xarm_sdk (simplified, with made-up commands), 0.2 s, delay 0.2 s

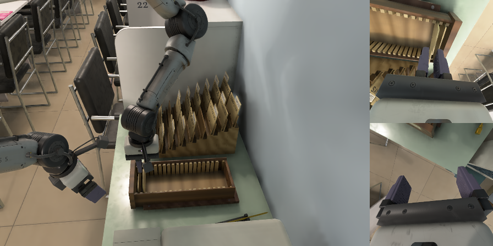R 275 10 197, 2 39 -92, 100 -5 0, 94. L 278 187 138, 0 1 -100, -63 -78 0, 14. Base. Camera 800 -163 780, -56 56 -61, 70 71 1
right.set_servo_cartesian([275.4, 10.3, 197.4, -179.8, -22.8, 86.8])
right.set_gripper_position(850)
left.set_servo_cartesian([277.8, 187.0, 138.1, -179.7, 0.2, -38.8])
left.set_gripper_position(123)
base.move(0.0, 0.0, 0.0)

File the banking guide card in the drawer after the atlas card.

right.set_servo_cartesian([275.6, 10.8, 197.4, -179.8, -22.8, 86.8])
left.set_servo_cartesian([261.4, 275.3, 170.2, -180.3, 3.4, -38.8])
base.move(0.0, -0.1, 0.0)
